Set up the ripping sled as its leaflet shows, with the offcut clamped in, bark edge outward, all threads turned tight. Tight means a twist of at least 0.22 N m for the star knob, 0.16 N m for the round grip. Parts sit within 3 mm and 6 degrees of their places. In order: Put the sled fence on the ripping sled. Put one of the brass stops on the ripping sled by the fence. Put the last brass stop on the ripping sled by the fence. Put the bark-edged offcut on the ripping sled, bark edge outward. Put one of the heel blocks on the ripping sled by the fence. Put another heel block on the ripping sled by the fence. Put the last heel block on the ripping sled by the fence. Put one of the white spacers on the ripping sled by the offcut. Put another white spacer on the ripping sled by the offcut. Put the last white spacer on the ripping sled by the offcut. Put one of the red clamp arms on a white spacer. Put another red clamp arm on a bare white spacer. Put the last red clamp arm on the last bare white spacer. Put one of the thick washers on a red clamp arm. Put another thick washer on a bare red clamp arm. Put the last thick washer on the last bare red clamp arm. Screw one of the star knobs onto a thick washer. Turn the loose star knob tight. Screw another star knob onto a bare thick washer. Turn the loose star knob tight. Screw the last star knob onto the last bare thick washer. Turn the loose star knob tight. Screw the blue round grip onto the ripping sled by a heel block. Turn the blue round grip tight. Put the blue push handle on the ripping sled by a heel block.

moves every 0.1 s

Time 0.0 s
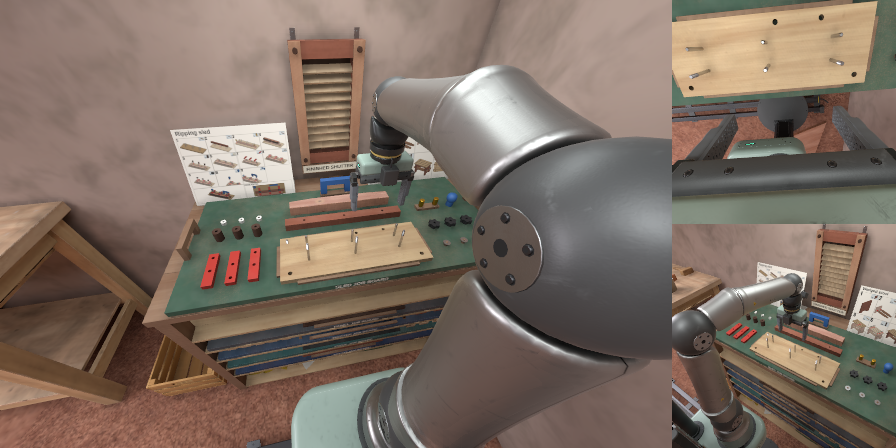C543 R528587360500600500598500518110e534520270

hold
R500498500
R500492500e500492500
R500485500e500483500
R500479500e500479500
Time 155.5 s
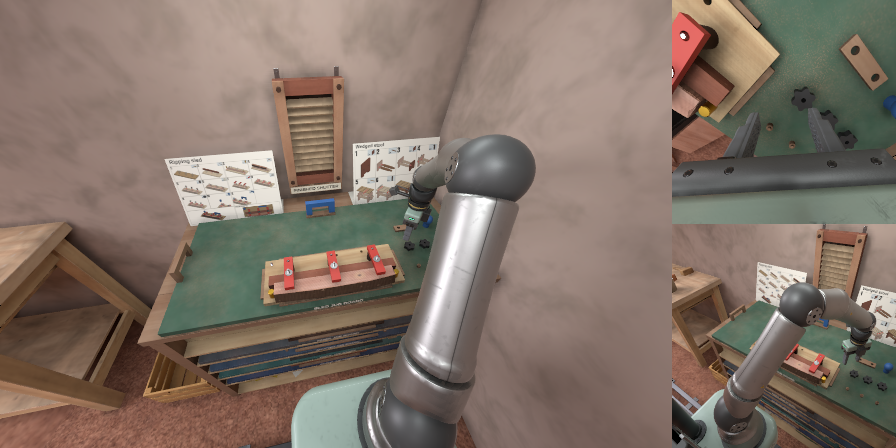C543 R570647394500600499546500589055e555540319

R519525514501485500500
R509525507
R502518502
R500508500500500500500
hold
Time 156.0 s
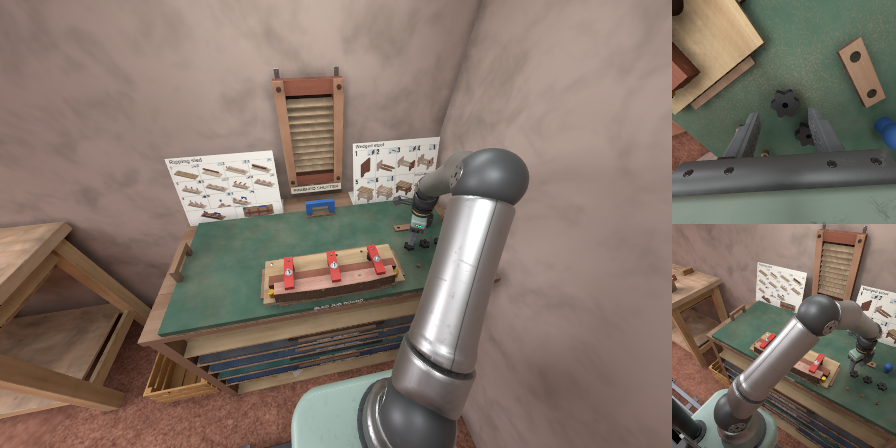C543 R575658398500600500533500594055e560547325

hold
R500507500
R501516501
R501522501
R501523500
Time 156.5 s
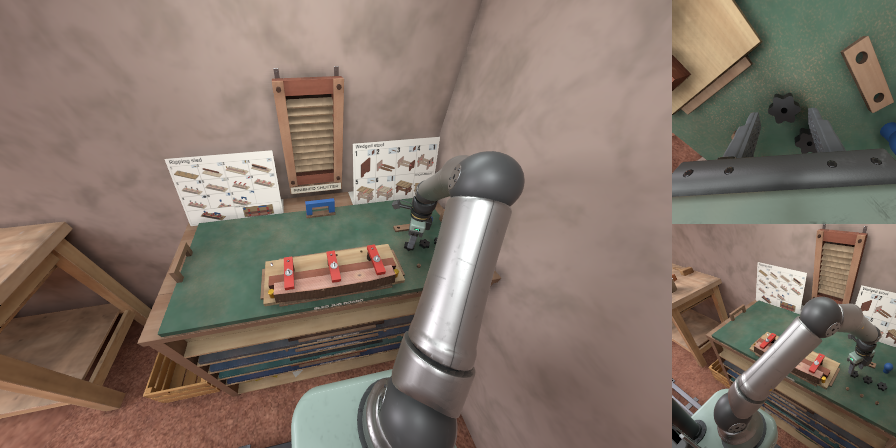C543 R575663398500600500533500594055e561550328

R500521500
R500517500
R500510500
R500503500
hold
hold
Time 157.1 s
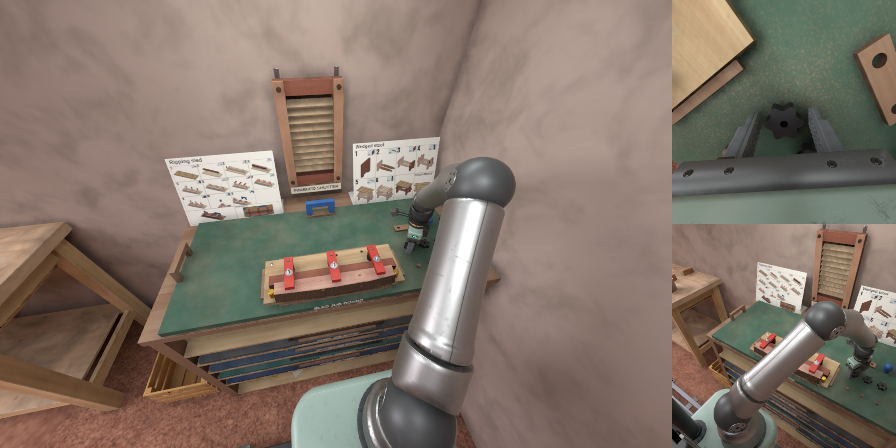C543 R575671398500600500533500594055e562553331

R500500500500500500460
R500500500500500500460
R500500500500500500460
hold
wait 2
R500495500
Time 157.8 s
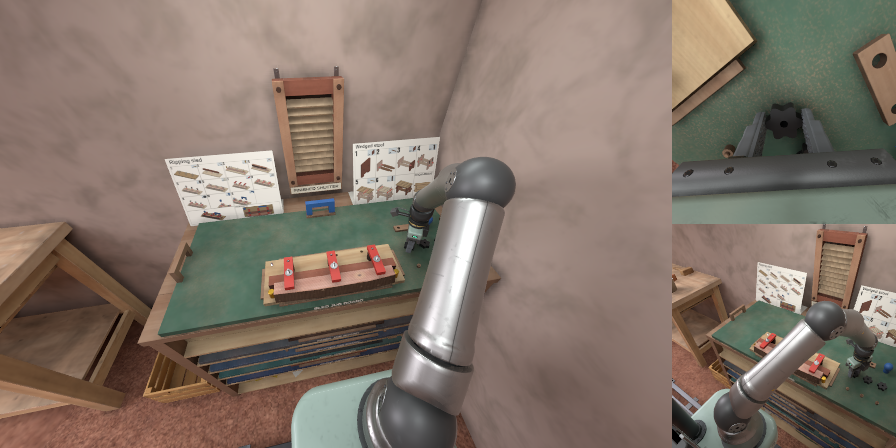C543 R575671398500600500533500594040e562553331

R500486500
R500472500
R500457499
R493448497500497500500
R483448494500493500500
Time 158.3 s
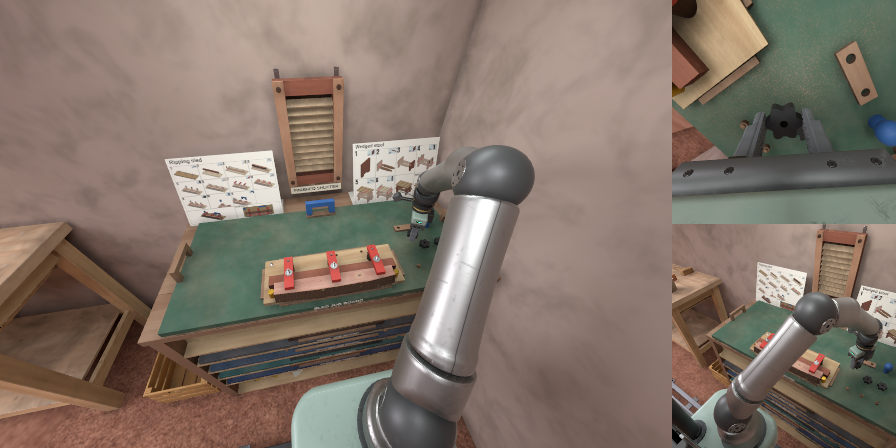C543 R573650397500600501530499595040e559545323

R471459490500484500500
R462476486500472500500
R455488483499464500500
R450496481499462500500
R446499480500462500500
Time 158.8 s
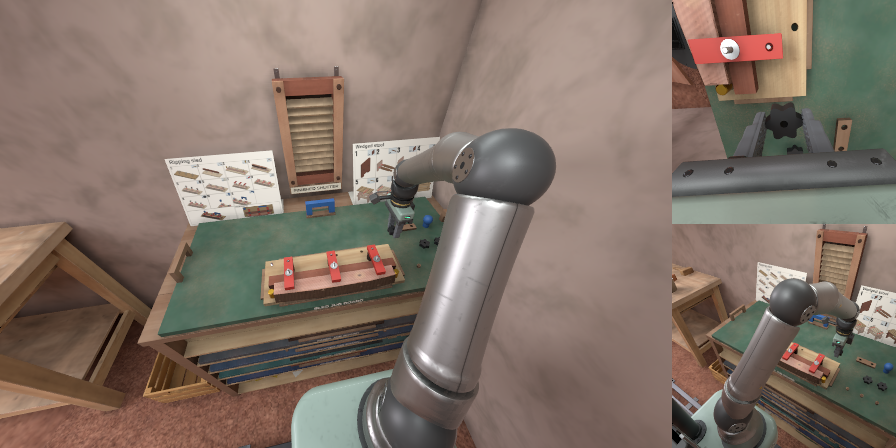C543 R550640388500600500472500596040e552535312

R445500480500462500500
R445500480500462501500
R446500480500462501500
R446500479500462500500
R445500480499462500500
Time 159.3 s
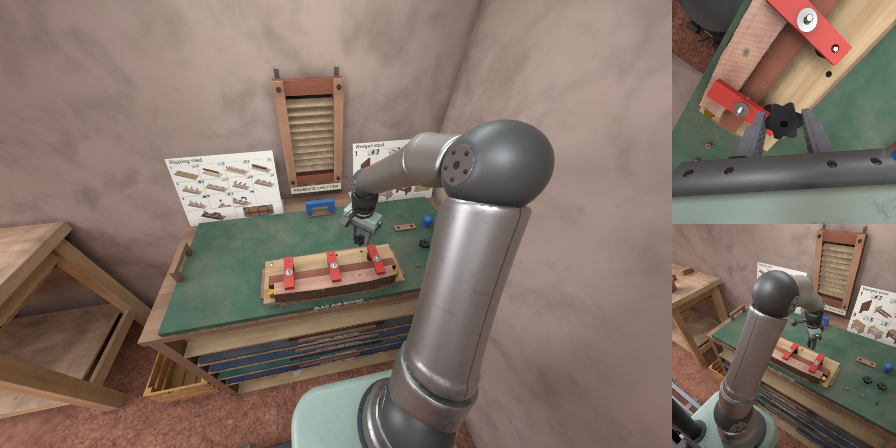C543 R519640377500600501415500552040e545531307

R445500480499462500500
R445500480500462501500
R445500479500462501500
R446501479500462500500
R446500480500462500500
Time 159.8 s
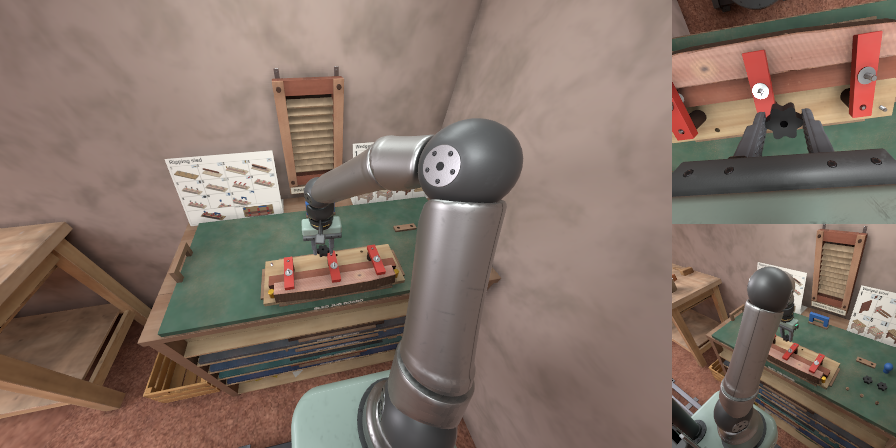C543 R489640366500600500402500481040e539531308

R445499480500462500500
R448500481499463501500
R452502483499466501500
R464506487500474500500
R480513492500487500500
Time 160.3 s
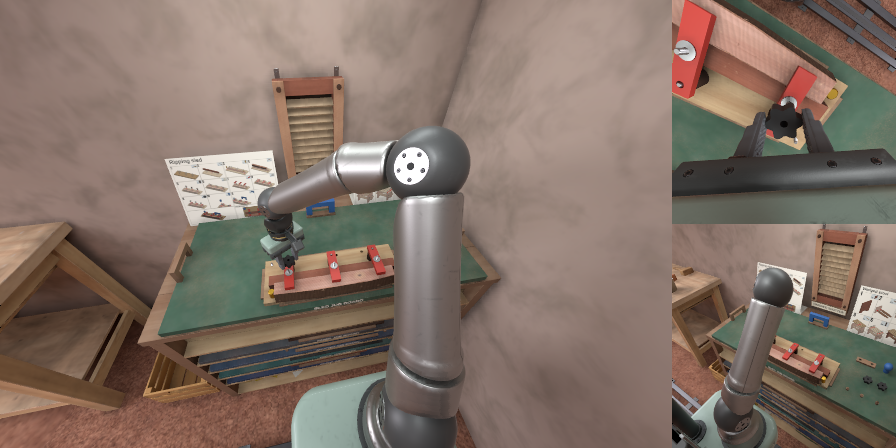C543 R464642357500600500430500429040e531536317

R492512497500496501500
R499506500
hold
hold
R500504500
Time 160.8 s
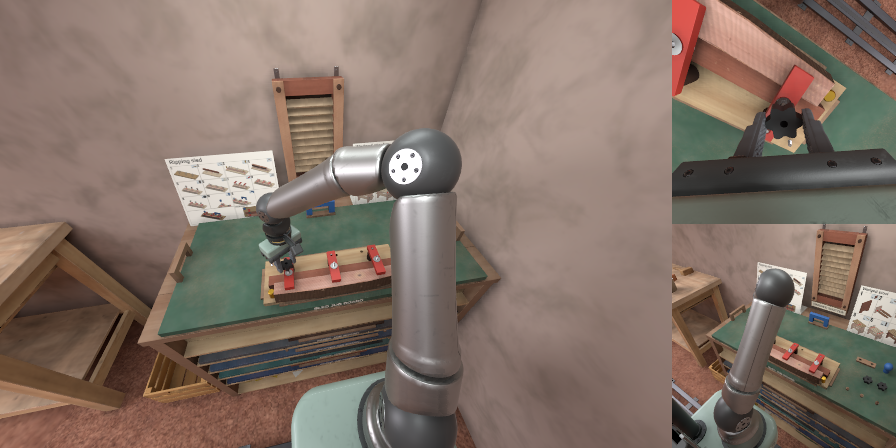C543 R463645357500600500431499428040e530538319

R500508500
R501509500
R501507500
R500506500
R500506500
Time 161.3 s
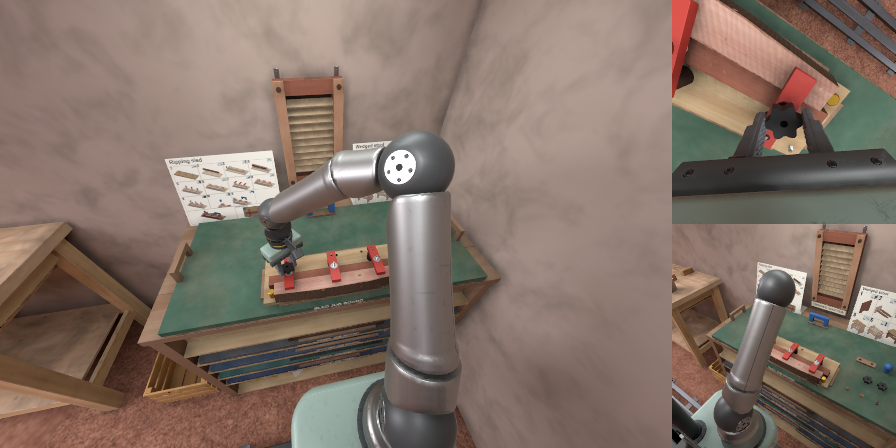C543 R464649357500600500431499428040e529539321

R500506500
R500506500500504500500
R500504500500524500500
R500503500500546500500
R500503500500556499500
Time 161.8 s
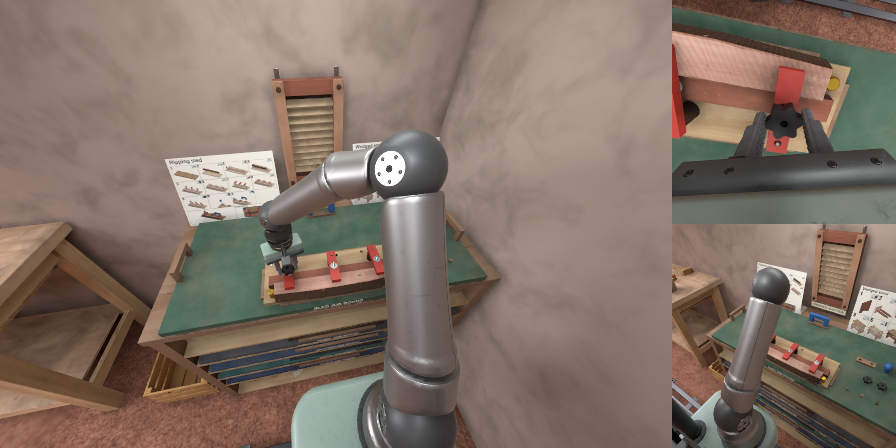C543 R463650357500600500406500466040e526538319

R500503500500558500500
R500503500500559500500
R500503500500559499500
R500503500500558500500
R500503500500558500500
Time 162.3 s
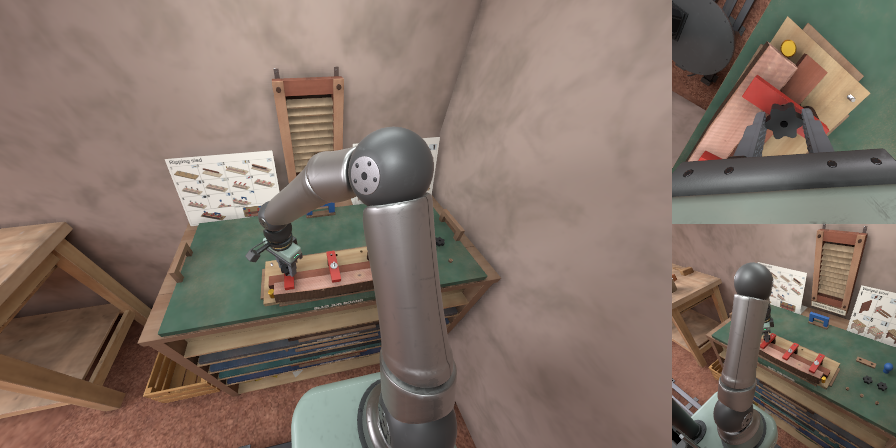C543 R463650357500600500427500568040e518535313

R500503500500559500500
R500503500500559500500
R500503500500558500500
R500503500500558500500
R500503500500559500500
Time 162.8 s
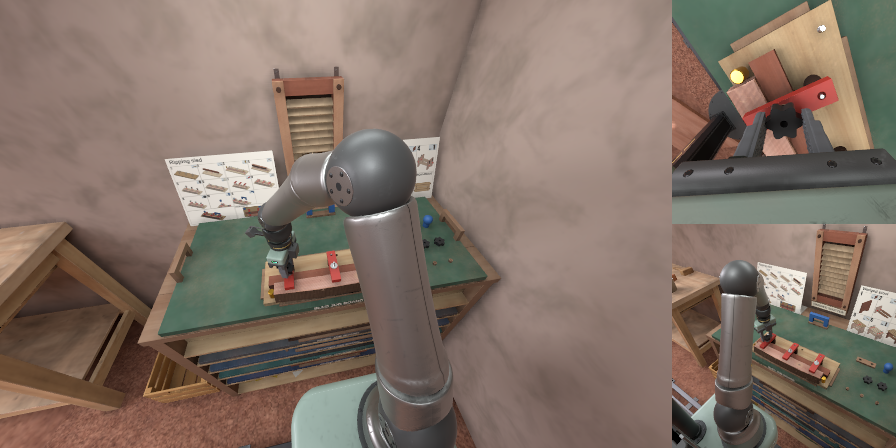C543 R463650357500600500528500596040e512533307

R500503500500559500500
R500503500500558500500
R500503500500558500500
R500503500500559500500
R500503499500559500500
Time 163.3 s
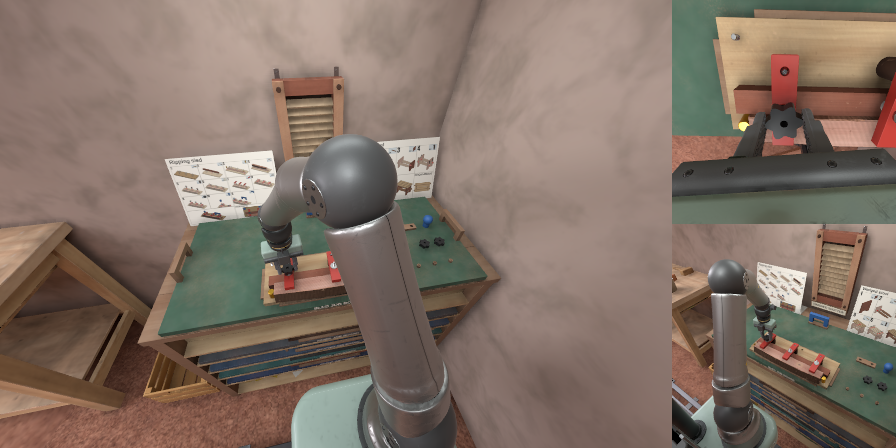C543 R463651357500600500598500518040e506533303

R500503499500558500500
R500503499500559500500
R500503499500559500500
R500503499500558500500
R500503500500558500500
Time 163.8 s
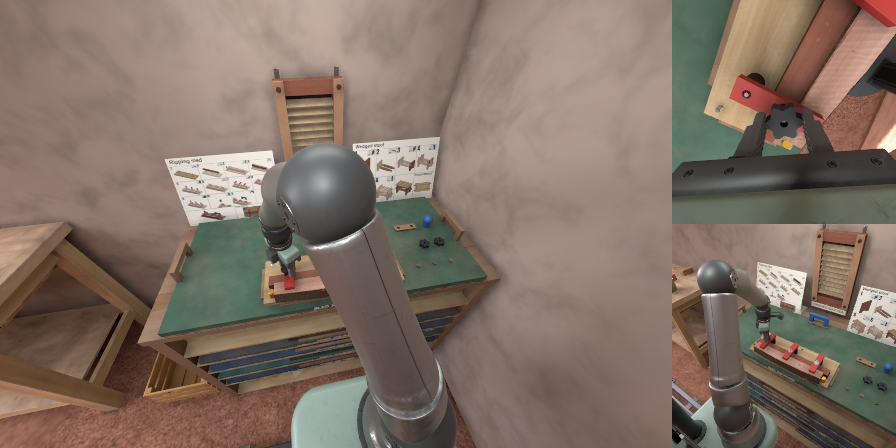C543 R463651357500600500561500421040e500533298

R500503500500559500500
R500503500500559500500
R500503500500559500500
R500503500500558500500
R500503500500558500500
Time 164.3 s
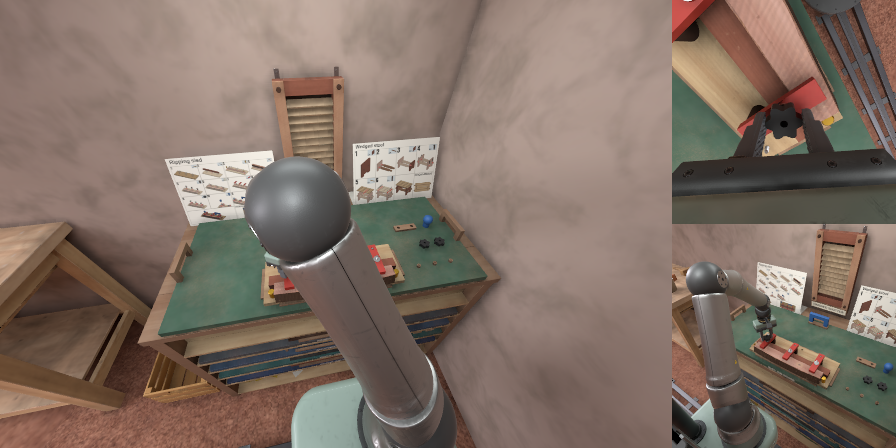C543 R464651357500600500457500410040e493534294

R500503500500559500500
R500503500500555500500e480508488
R500503500500534500500
R500503500500512500500
hold
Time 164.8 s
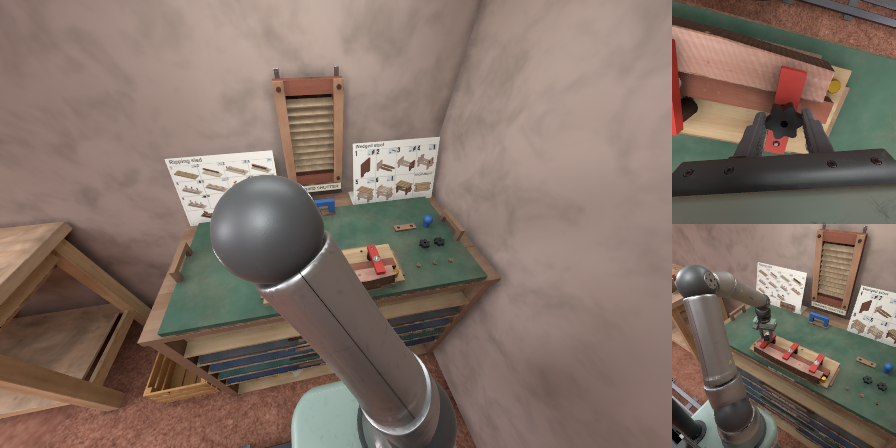C543 R463650357500600500412500453040e487536289

hold
R500503500500500500512
hold
hold
hold
R500500500500487500500
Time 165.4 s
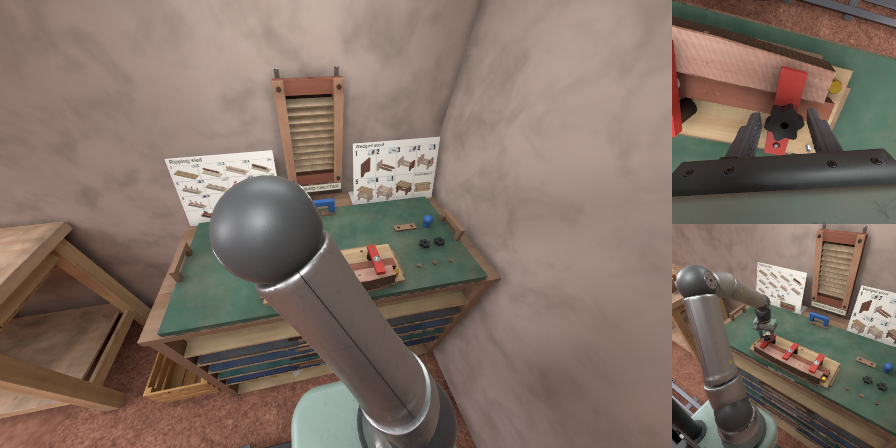C543 R464651357500600500412500453052e486537289

R500500500500464500500
R500500500500448500500
R500499500500443500500
R500499500500442500500
R500500500500443500500
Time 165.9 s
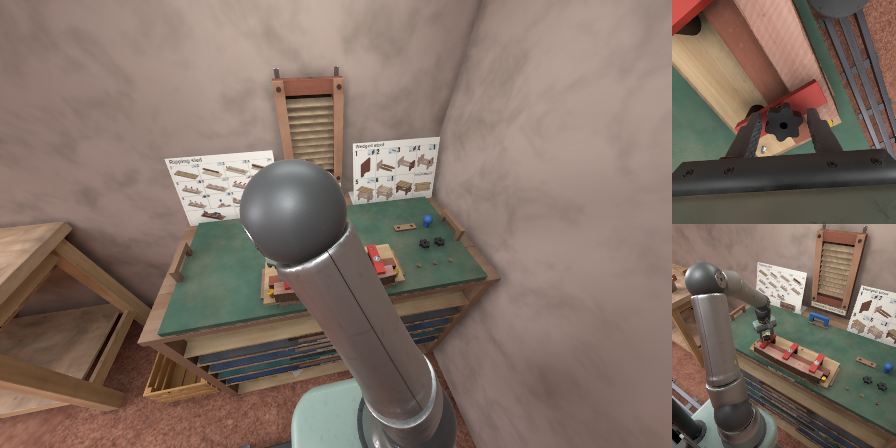C543 R464651356500600500484500401052e493534294

R500500500500443500500
R500500500500442500500
R500500500500442500500
R500500500500443500500
R500500500499443500500
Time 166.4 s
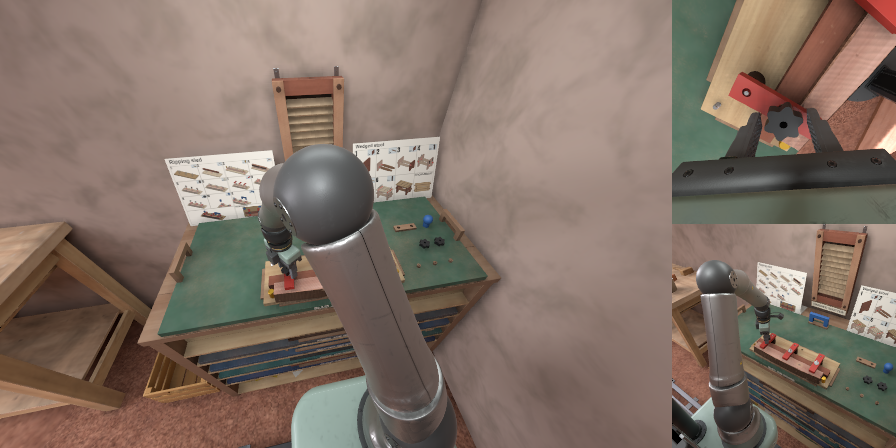C543 R464651356500600501580500441052e500533298

R500499500499442500500
R500499500500443500500
R500500500500443500500
R500501500500442500500
R500500500500443500500
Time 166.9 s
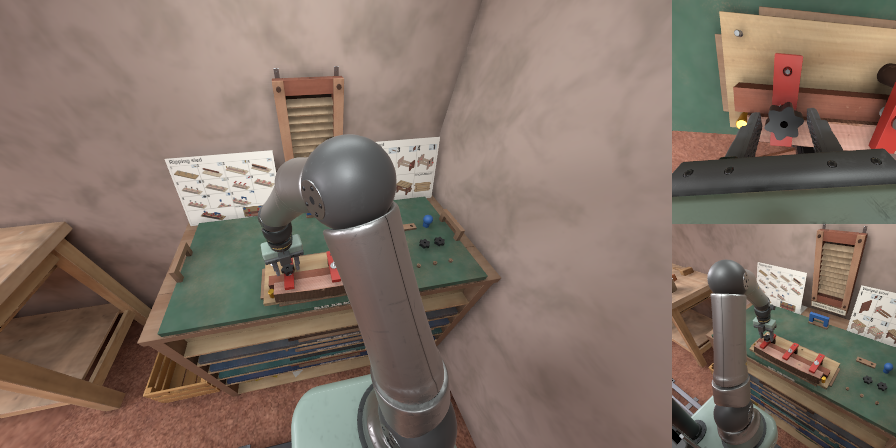C543 R464651357500600500589500545052e506533303

R500500500500443500500
R500500500499442500500
R500500500499442500500
R500500500500443500500
R500500500501443500500
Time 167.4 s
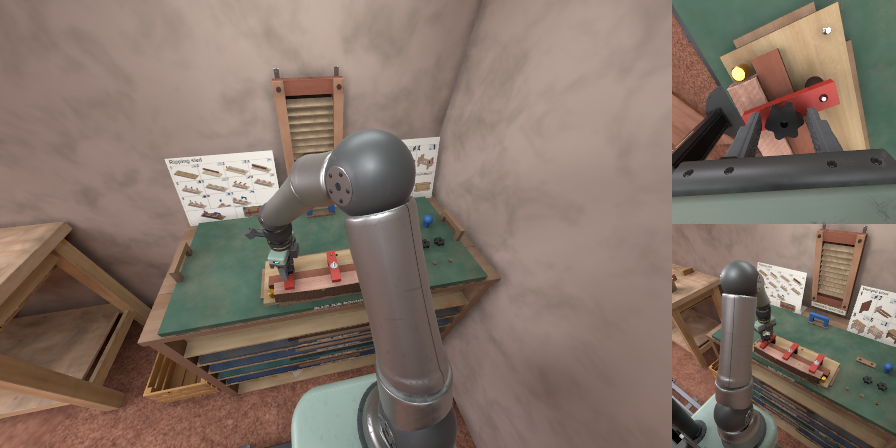C543 R463651356500600500501500600052e512533308

R500500500500443500500
R500499500500442500500
R500500501500442500500
R500500500500443500500
R500500500500443500500
